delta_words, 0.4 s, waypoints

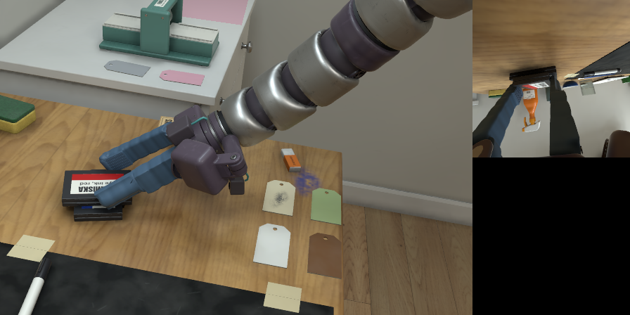R -137 535 655, -81 56 -15, 17 -1 -98, 71. Camera 573, 6 56 83, 99 -11 0

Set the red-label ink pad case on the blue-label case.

R down 1 tipaway 0 open 14
